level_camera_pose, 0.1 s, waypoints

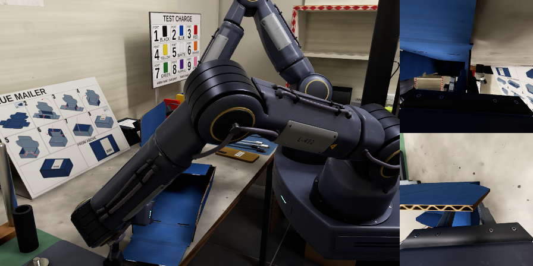R -42 396 881, -20 89 -41, 15 44 88, 50. L -135 421 690, 18 39 90, -98 -1 20, 3. Base. Camera 469, 0 33 95, 100 -1 0
R489599470480589459515544588050 L466605423518539590402499520003 B500500500

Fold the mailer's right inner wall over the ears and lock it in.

R489600471477593470516534593050 L466605423518540590402498521001
